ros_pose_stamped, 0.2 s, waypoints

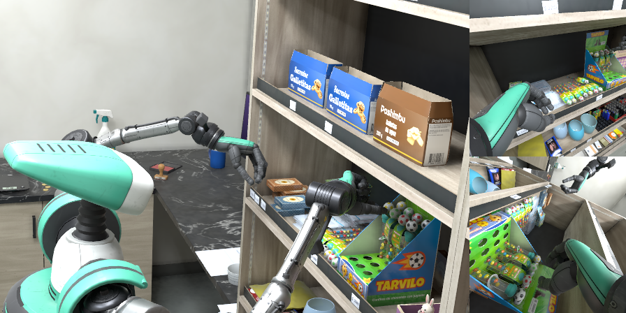R 584 -205 196, 95 5 -29, -6 100 -2, 18, tips 15 24 124, 15 70 126, 6 44 74, -10 40 66, -21 39 59. L 471 197 124, 20 -56 -81, -95 10 -30, 5, tips 15 -37 125, 21 -57 125, 4 -57 125, -13 -57 122, -28 -60 109. Base. Camera -201 -1465 745, 33 89 -30, 94 -33 5
right_pose: {position: {x: 0.5839, y: -0.2053, z: 0.1960}, orientation: {x: -0.030, y: 0.804, z: 0.010, w: 0.594}}
right_gripper: {position: 0.0180}
right_thumb: {thumb_x: 0.0147, thumb_y: 0.0237, thumb_z: 0.1243}
right_index: {index_x: 0.0153, index_y: 0.0698, index_z: 0.1257}
right_middle: {middle_x: 0.0063, middle_y: 0.0436, middle_z: 0.0743}
right_ring: {ring_x: -0.0098, ring_y: 0.0404, ring_z: 0.0658}
right_little: {little_x: -0.0215, little_y: 0.0391, little_z: 0.0591}
left_pose: {position: {x: 0.4709, y: 0.1969, z: 0.1244}, orientation: {x: 0.603, y: -0.734, z: 0.293, w: 0.106}}
left_gripper: {position: 0.0052}
left_thumb: {thumb_x: 0.0147, thumb_y: -0.0368, thumb_z: 0.1245}
left_index: {index_x: 0.0212, index_y: -0.0571, index_z: 0.1252}
left_middle: {middle_x: 0.0041, middle_y: -0.0567, middle_z: 0.1251}
left_ring: {ring_x: -0.0125, ring_y: -0.0572, ring_z: 0.1218}
left_little: {little_x: -0.0278, little_y: -0.0596, little_z: 0.1094}
base: {forward: 0.0000, left: 0.0000, turn_left: 0.000}

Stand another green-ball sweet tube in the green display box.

right_pose: {position: {x: 0.5846, y: -0.2063, z: 0.1956}, orientation: {x: -0.031, y: 0.804, z: 0.011, w: 0.593}}
right_gripper: {position: 0.0184}
right_thumb: {thumb_x: 0.0148, thumb_y: 0.0233, thumb_z: 0.1243}
right_index: {index_x: 0.0144, index_y: 0.0698, index_z: 0.1257}
right_middle: {middle_x: 0.0063, middle_y: 0.0436, middle_z: 0.0738}
right_ring: {ring_x: -0.0098, ring_y: 0.0404, ring_z: 0.0659}
right_little: {little_x: -0.0213, little_y: 0.0391, little_z: 0.0592}
left_pose: {position: {x: 0.4717, y: 0.1964, z: 0.1241}, orientation: {x: 0.604, y: -0.734, z: 0.293, w: 0.106}}
left_gripper: {position: 0.0053}
left_thumb: {thumb_x: 0.0146, thumb_y: -0.0367, thumb_z: 0.1241}
left_index: {index_x: 0.0212, index_y: -0.0572, index_z: 0.1252}
left_middle: {middle_x: 0.0041, middle_y: -0.0569, middle_z: 0.1252}
left_ring: {ring_x: -0.0125, ring_y: -0.0571, ring_z: 0.1218}
left_little: {little_x: -0.0278, little_y: -0.0594, little_z: 0.1094}
base: {forward: 0.0000, left: 0.0001, turn_left: 0.000}
